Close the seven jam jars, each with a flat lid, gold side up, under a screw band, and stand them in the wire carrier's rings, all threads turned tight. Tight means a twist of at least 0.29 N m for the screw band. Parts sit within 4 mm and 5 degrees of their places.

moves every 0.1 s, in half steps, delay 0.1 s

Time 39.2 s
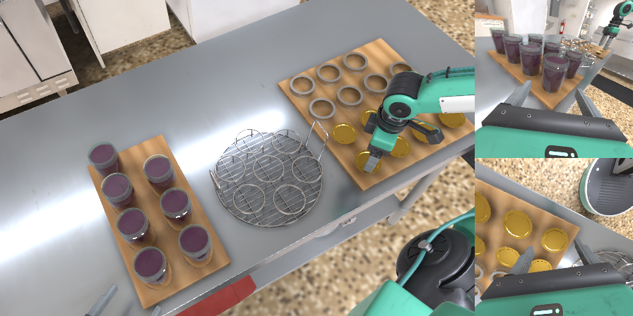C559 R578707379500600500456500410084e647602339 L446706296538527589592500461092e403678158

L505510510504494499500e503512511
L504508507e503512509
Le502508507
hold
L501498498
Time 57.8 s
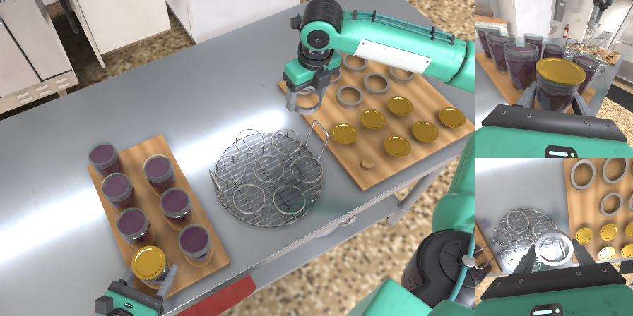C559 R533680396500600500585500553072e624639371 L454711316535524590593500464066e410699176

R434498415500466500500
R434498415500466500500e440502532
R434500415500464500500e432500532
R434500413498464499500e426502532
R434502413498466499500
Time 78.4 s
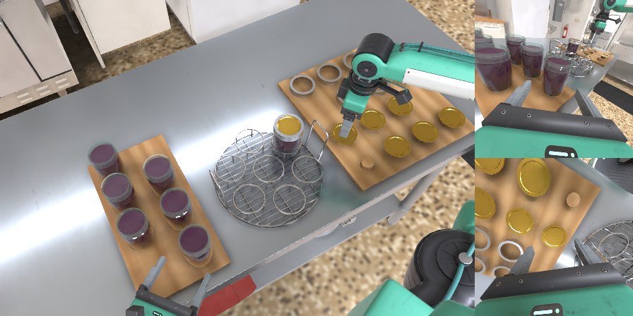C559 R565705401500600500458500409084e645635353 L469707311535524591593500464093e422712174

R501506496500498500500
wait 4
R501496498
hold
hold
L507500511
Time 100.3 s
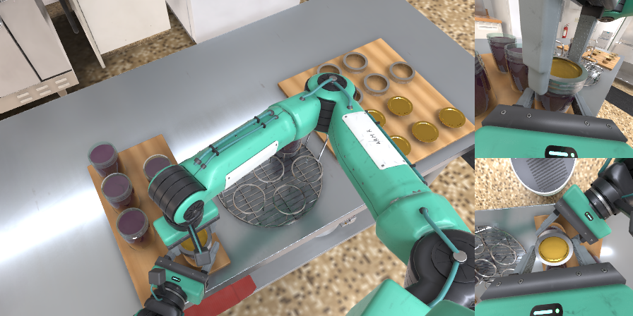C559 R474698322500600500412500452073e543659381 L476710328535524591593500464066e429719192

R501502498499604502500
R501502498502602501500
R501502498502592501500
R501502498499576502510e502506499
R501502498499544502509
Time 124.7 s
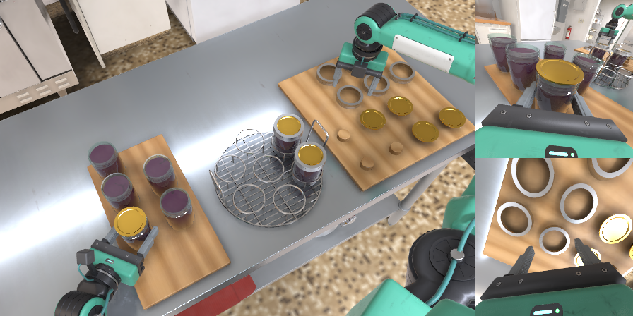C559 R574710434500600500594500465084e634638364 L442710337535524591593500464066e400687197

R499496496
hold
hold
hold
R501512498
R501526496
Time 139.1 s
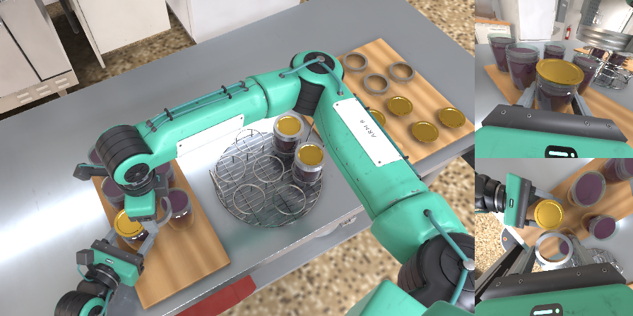C559 R454686333500600500488500599072e533643380 L442710337535524591593500464066e400687197

R452518494498500514500
R446524492500500515500
R458526494500500513500
R475524494498500512500
R490518497
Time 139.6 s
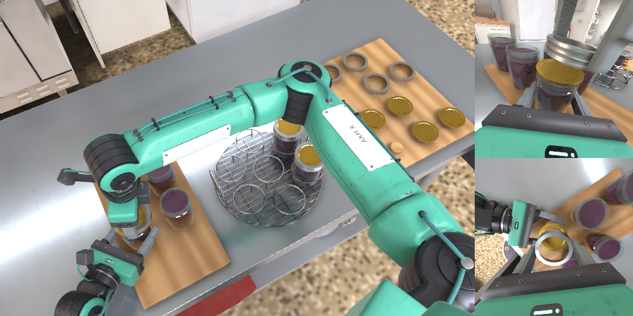C559 R442691331490599499488500599072e528648378 L442710337535524591593500464066e400687197

R498512499
R498506499
R496502499
R497502497501500498500
R499502498502500494500
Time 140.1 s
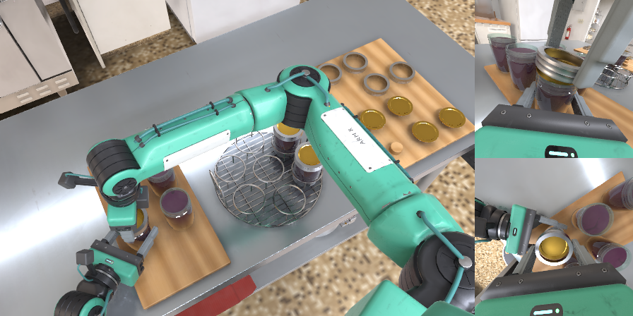C559 R440695331487599498488500599072e528650377 L442710337535524591593500464066e400687197

R501502498501500490500
R501502498502500486500
R502504499502500486500
R504504499502500486500
R504504499
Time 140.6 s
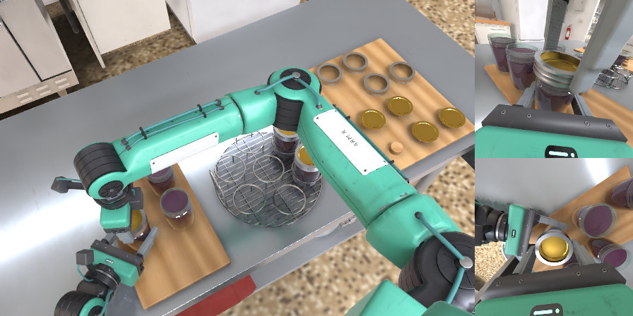C559 R439696331496600499488500599072e524649375 L442710337535524591593500464066e400687197

R502504499
hold
hold
R502500499500530500500
R502500499500562500500
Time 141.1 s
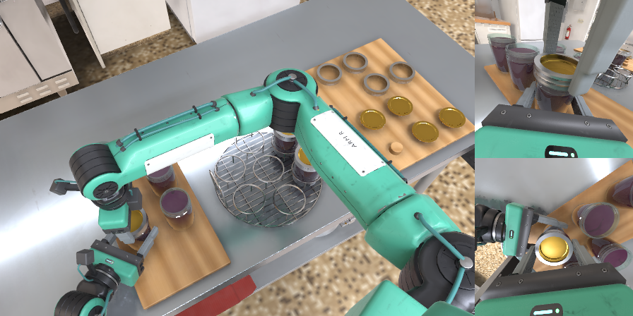C559 R439697331500600500488500599072e522649374 L442710337535524591593501464066e400687197

R502502499500584500500e498500499
R502502499501596498500
R502502499501602498500
R505500497501604498500
R505502497500602500500 L502498499
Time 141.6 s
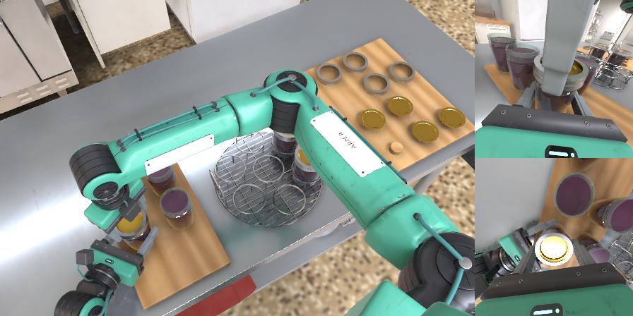C559 R439697331500600500562500579072e522650374 L442710337535524591593500464066e400687197

R505502497498602499500
R505500497499604498500
R503500497499604498500
R503500497498602499500e499508498
R503500497498604499500
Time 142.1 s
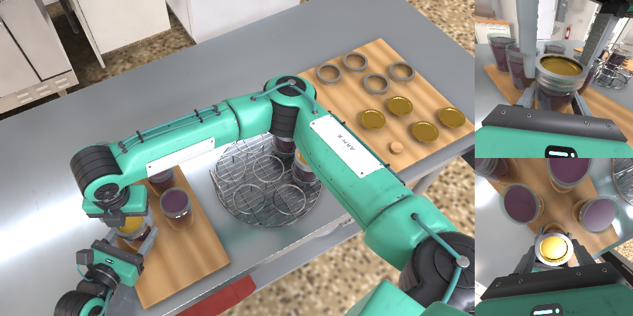C559 R440697331499600501600501494072e522653374 L442710337535524590593500464066e400687197

R503500497498604499500
R503500497498604499500
R503500497496602499500
R503500497498604501500e501512498
R504500495498604501500
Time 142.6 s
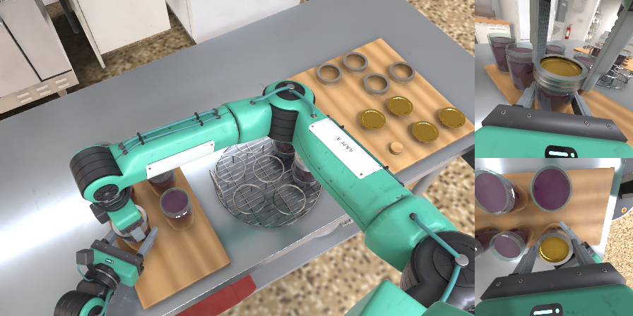C559 R440698331500600501552501414072e522656373 L442710337535524590593500464066e400687197

R503500497498602501500
R501500496498604501500
R501500496498604501500e501508498
R501500496498604501500e505486506
R501500496498604501500
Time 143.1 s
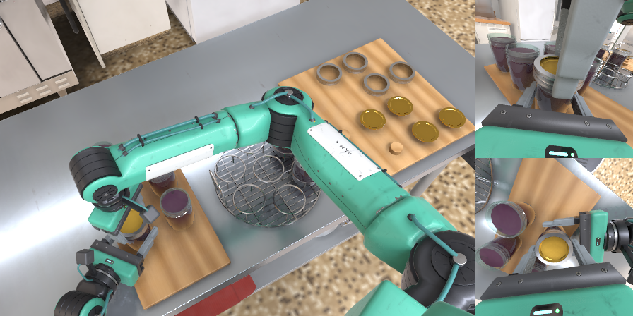C559 R440698331501600501459501409072e521659372 L442710336535524590593500464066e400687197

R501500496499604502500
R501500496499602502500e502512499
R501500498499604504500
R501500498499604504500e501510498
R501500498499604502500e505486506
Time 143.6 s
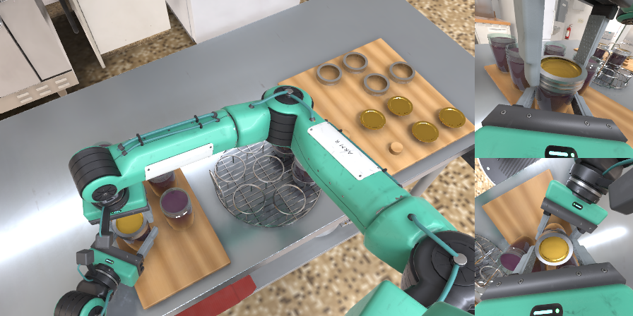C559 R440698331501600500402501483072e521659372 L442710336535524591593501464066e400687197

R501500498499602502500
R501500498501590502500
R502500499501574502510
R502500499499544502500
hold
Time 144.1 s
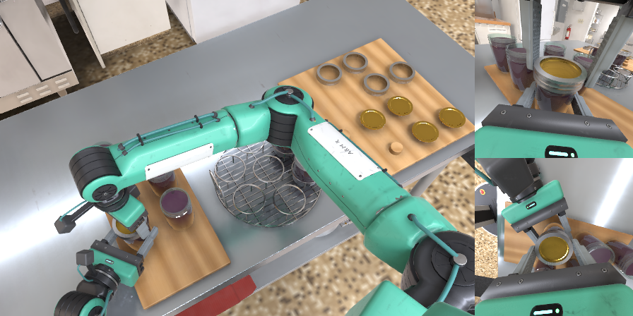C559 R440698331500600500423500564082e522659372 L442710336535524591593500464066e400687197

hold
R500498500502494501500
R500498500502470501500e498488501
R501498498500442500500
R502496499500420500500
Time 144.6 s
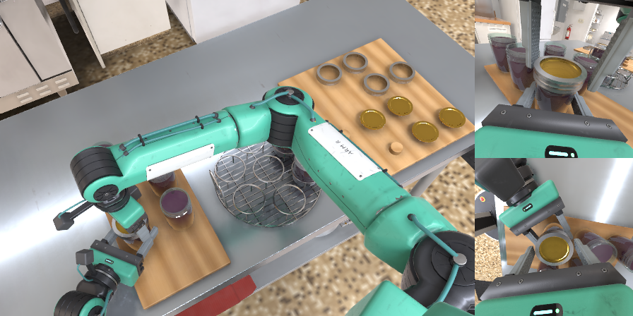C559 R440699331500600500421500562082e522658373 L442710336535524591593500464066e400687197

R502498501500406500500
R502498501500402500500e499486502
R502498499500400500500
R502498499500400500500
R502500499500400500500
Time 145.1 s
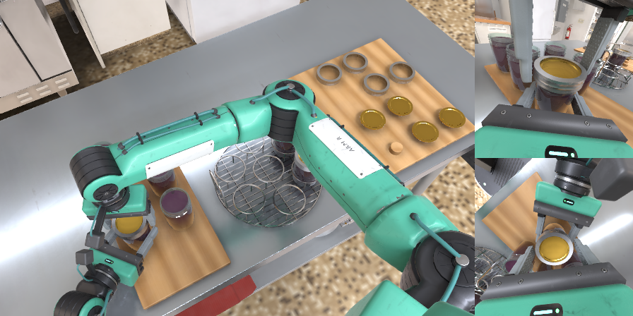C559 R440698331500600500402500482082e522655373 L441710337535524591593500464066e400687197

R500498500500400500500e499488502
R501498498500400500500
R502496499500400500500
R502498499500400500500
R502498501500398500500e501488502
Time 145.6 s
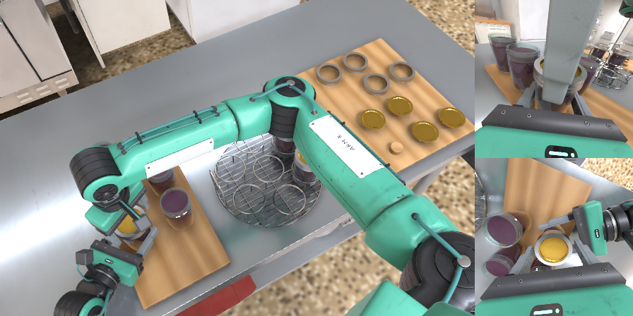C559 R440698331500600500457500410082e522653374 L441710337535524591593500464066e400687197

R501498498500400500500
R501498498500400500500
R502500499500402500500
R502498501499412502500e501488502
R502498501499428502500
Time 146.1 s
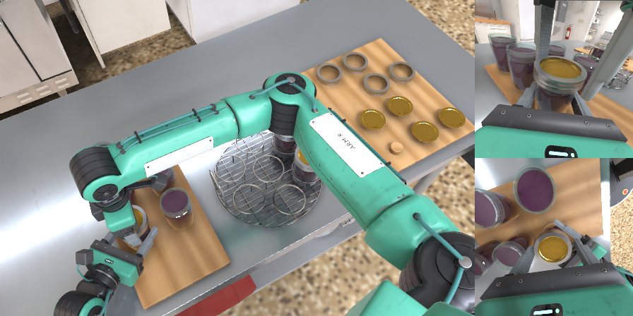C559 R440698331500600500539500408082e522651374 L441710337535524591593500464066e400687197

R501498498500458500500
hold
hold
R502498499502500501488
hold
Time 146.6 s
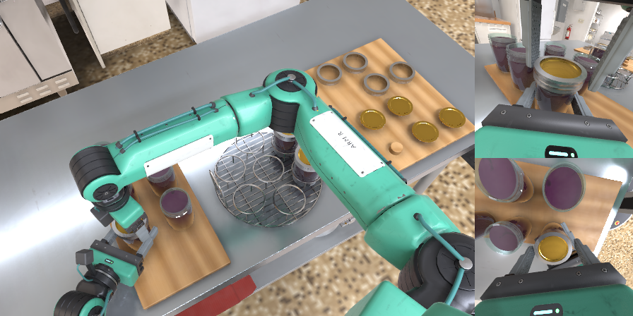C559 R439698331500600500574500433082e522649374 L441710337535524591593500464066e400687197

R502498499500500500500
hold
R502498499500506500496
R502498499500530500500
R502498499500560500500
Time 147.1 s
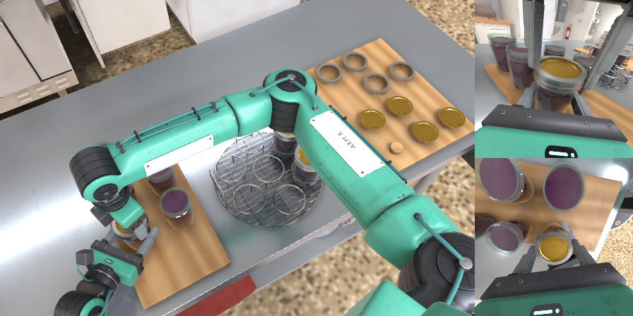C559 R439698331500600500573500432073e522649374 L442710336535524591593500464066e400687197

R502498499500582500500
R503498497500594500500
R503498497500600500500
R503498497500604500500e497506497
R505498497498604499500
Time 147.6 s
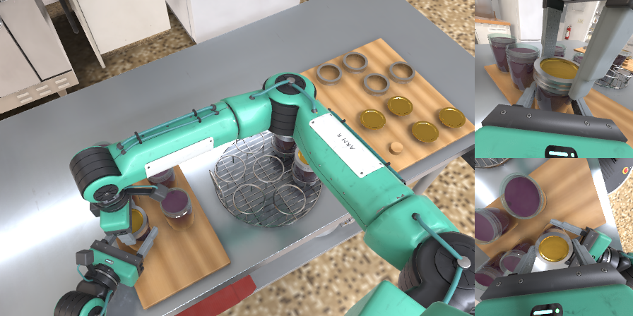C559 R439698331500600501507501400073e522652374 L442710336535524591593501464066e400687197

R505498497498604499500
R503498497498602499500
R503498497498602499500e497508497
R503498497498604499500
R503498497500604500500
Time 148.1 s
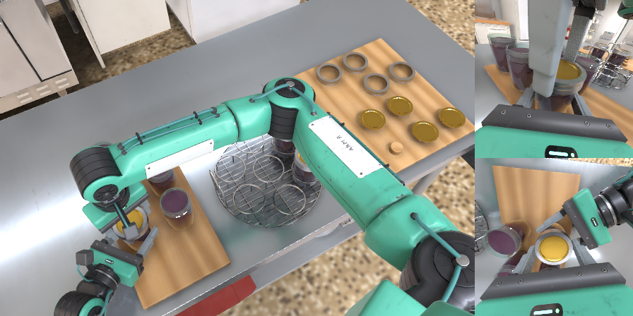C559 R439699331500600500422500438073e522654374 L442710336535524591593500464066e400687197

R503498497500602500500
R503498497500600500500
R503498497498592501500e499510498
R502498499498576499505
R500498500500546500500
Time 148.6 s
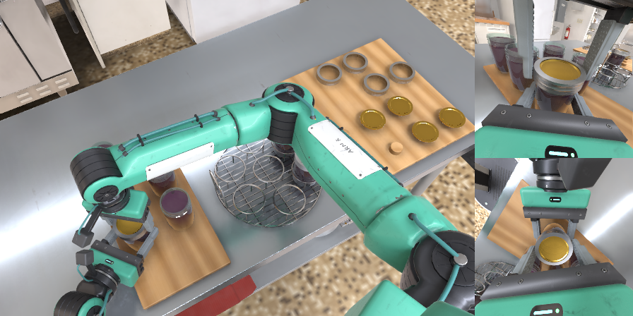C559 R440699331500600500403500524074e522657373 L442710336536524590593500463066e400686197

hold
R500498500501506502500
hold
hold
hold
R500498500500504500490 L499498502500496500527
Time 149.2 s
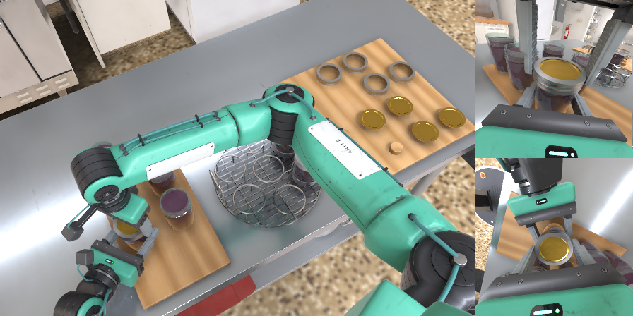C559 R440699331500600500409500542073e522658373 L442710336536524590593500463066e399686197

hold
hold
hold
R502486501501496502500
R502464501501492502500
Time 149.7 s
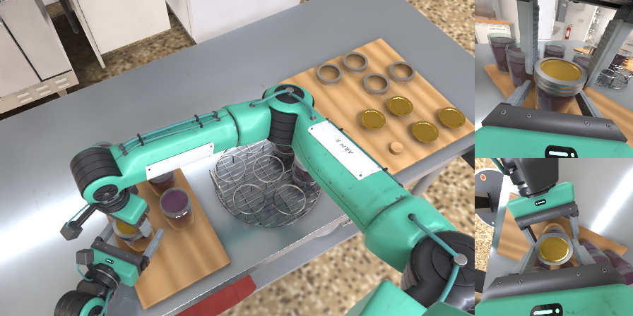C559 R440699331501600499410501544072e522658373 L442710337535524591593500464093e400687197

R504436499500486500500e491462501
R504408499500478500500e492426506
R512394508500472500500e503400511
R524394518500470500500e523400515
R540406535499468502500e544406520 L514494496
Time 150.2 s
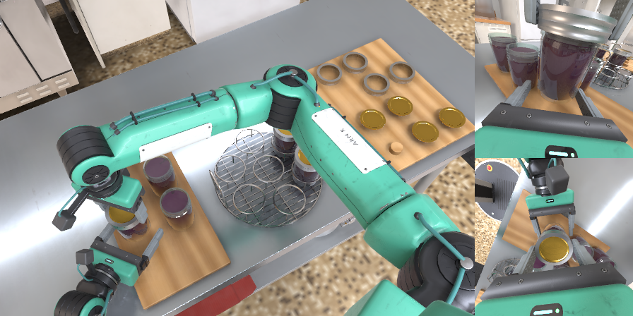C559 R440682332500600500404500529072e522643375 L441710337535524591593500464093e400687197

R558428551499468502500e565436526 L530492490e509518497
R572452566500470500500e577474530 L548490485e521536492
R578476574500470500500e585500530 L562486481e536556490
R580492574500470500500e588510527 L560488481e538558491
R580498574500470500500e591512524 L547488483e531542495
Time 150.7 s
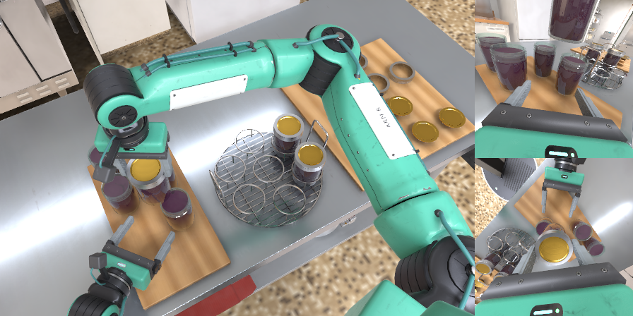C559 R455666347500600500400500500072e540630382 L450708334535524591593500464093e405696195

R580498574500470500500e590512519 L531492488e520524498
R578496572502470501500e588510512 Le506508500
R580496574502470501500e588510508 L503498497
R578496572501470498500e587508503
R578496572501470498500
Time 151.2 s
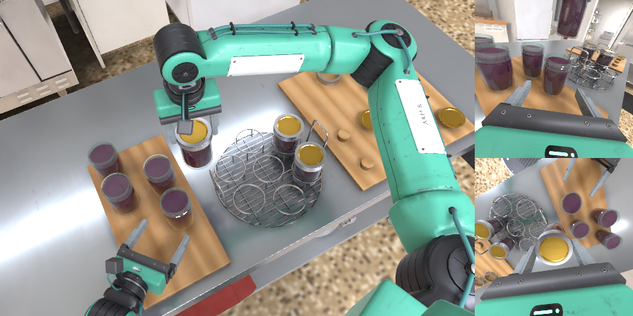C559 R477666368499600500404499471072e566633387 L457707332535524591593500464093e410703194

R578494572500470500500
R575494569500470500500
R570494565502470501500
R560494556502476501500
R545496539500482500500
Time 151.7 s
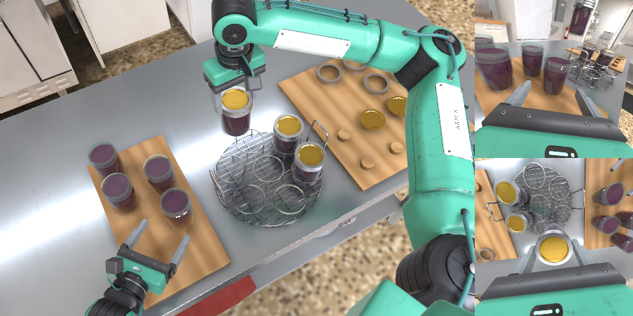C559 R497666388499600500416499445072e588636385 L457707332535524591593500464093e410703194

R527496521501490498500e520496496
hold
R501494498
hold
hold
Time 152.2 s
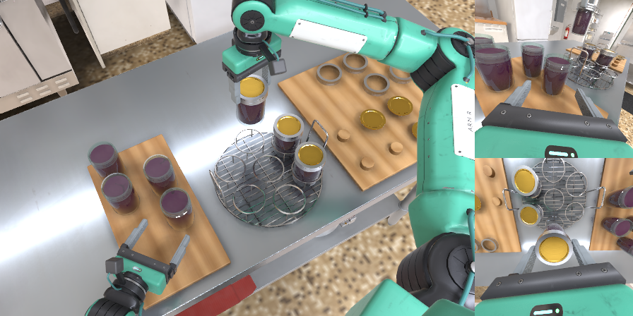C559 R504666394500600500421500438072e593635384 L457707332535524591593500464093e410702194

hold
R499514496
R500538494
R500562494
R499572496
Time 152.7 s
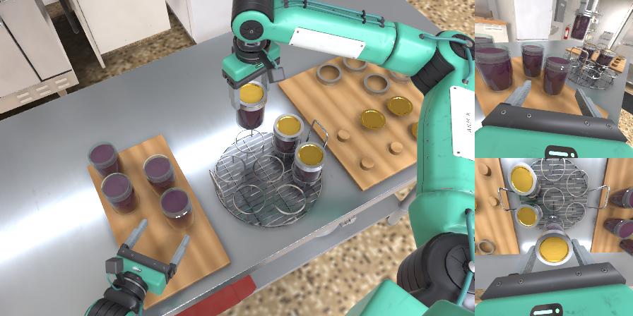C559 R503673394500600500421500438072e594637384 L457707332535524591593500464093e410703194

R501570498
R501560498
R499548496
R499540496
R501536496
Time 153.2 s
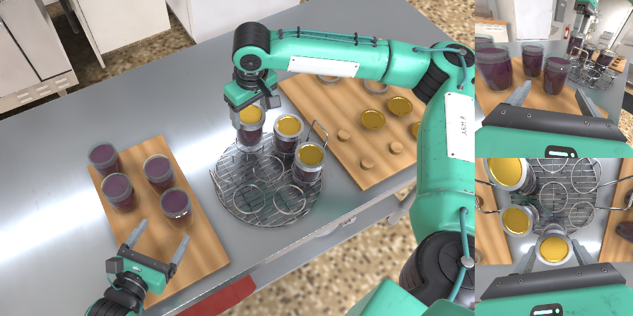C559 R503691394500600500421500438072e596643383 L457707332535524591593500464093e410703194

R501536496e500506500
R501532498e496506501
R499520498e498502501
R501512498e496506501
R501504498502500501512e496504501
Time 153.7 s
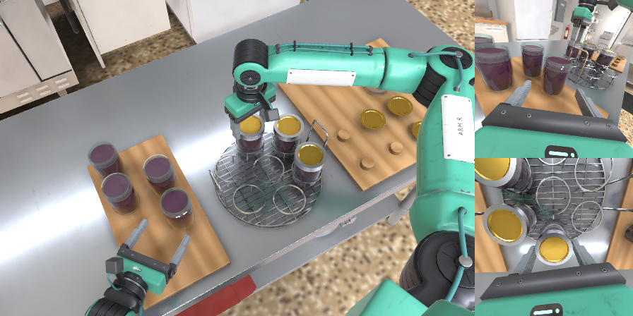C559 R503700394500600500421500438072e597645383 L457707332535524591593500464093e410703194

hold
R501502498
hold
R501494496
R501474496500498500500
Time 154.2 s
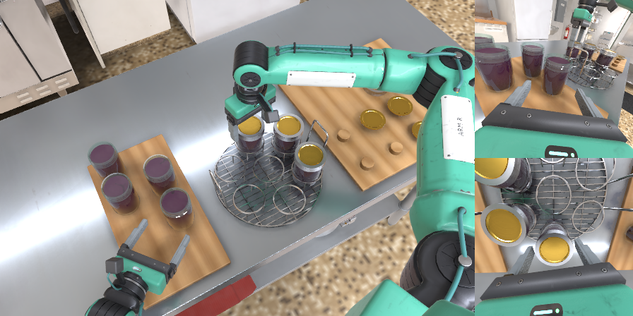C559 R503701394500600500421500438084e597645383 L457707332535524591593500464093e410703194

R505452497500496500500
R529442502500494500500
R556444507500492500500
R583458515500490500500
R597476517500490500500
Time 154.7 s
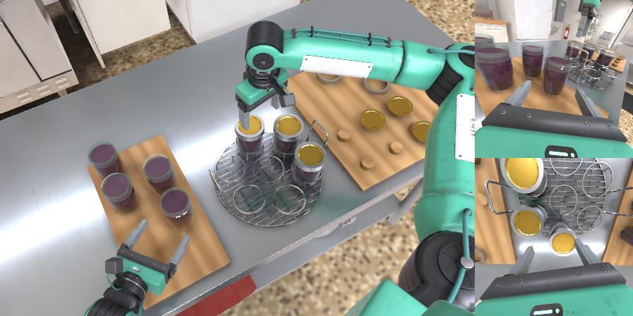C559 R512689395500600500425500434084e602642382 L457707332535524591593500464093e410703194

R603488519500490500500
R603492519500490500500
R603494519500490500500
R603494519500490500500
R603498519501492498500
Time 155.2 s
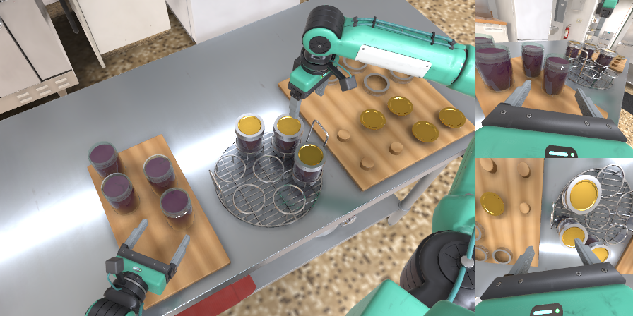C559 R539686402499600500431499427084e625640370 L457707332535524591593500464093e410703194

R604504521501492498500 L501498498
R600514520500490500500
R597526519500490500500e553496451
R593540518501490498500e543500455
R585550517500492500500
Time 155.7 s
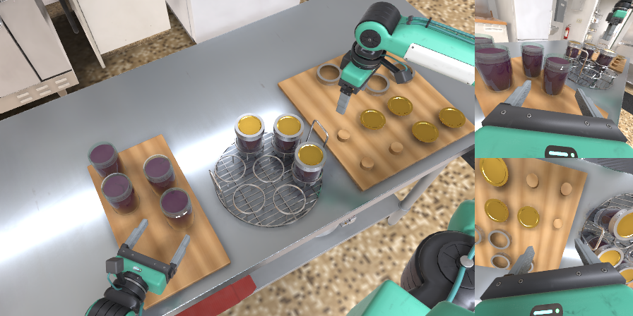C559 R567691408499600500438499421084e643637356 L457707332535524591593500464093e410703194

R578562513500492500500
R565564512502492501500
R550554509502492499500
R532538505
R516520501500498500500
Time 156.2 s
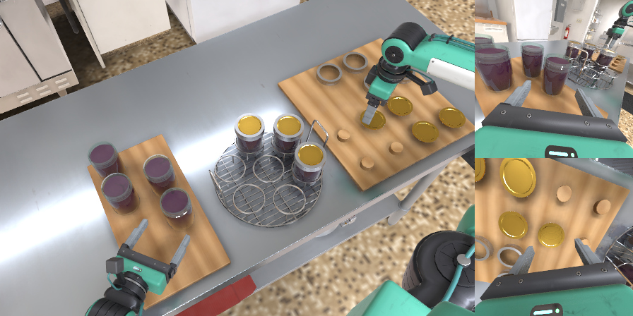C559 R584707412500600500444500417084e650636347 L457707332535524591593500464093e410703194

hold
hold
hold
L507500511
R499498498 L515502527
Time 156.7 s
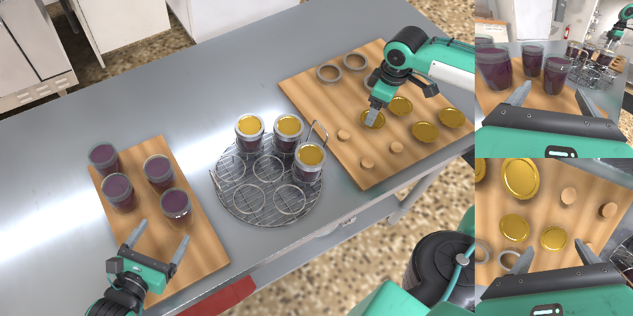C559 R586708412500600500445499417084e650635346 L457707332535524591593500464093e410703194

R499510498 L521504542
R501524496 L521506548
R501530496 L521506548
R499530496 L520506544
R499526496 L515504534e511502539
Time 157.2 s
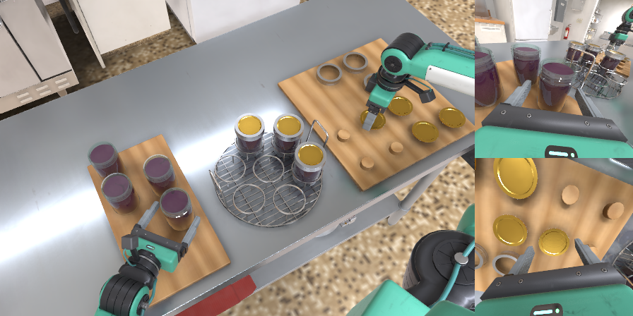C559 R586714412500600499445499417084e650635347 L462709345535524590593500464093e415707205

R501516496 L510502522
R501506496 L505500510
hold
R499498498
R499498498500500500470 L501498498500500500460
